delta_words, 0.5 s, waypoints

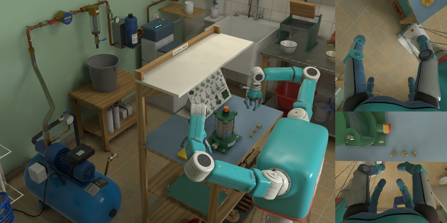R 501 1260 1978, -1 100 0, 99 1 16, 40, tips 0 -27 123, 27 0 123, 0 27 123, -26 0 123. L 134 1173 1462, 0 100 0, 47 0 88, 126, tips 0 73 123, 73 0 123, 0 -73 123, -73 0 123. Base. Camera 1486, 0 55 84, 100 0 0

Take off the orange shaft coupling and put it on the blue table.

R left 74 up 74 near 19 tipnear 1 cw 36 open 1t500499500i500500500m500500500r500500500 L right 0 tipaway 0 B499500500
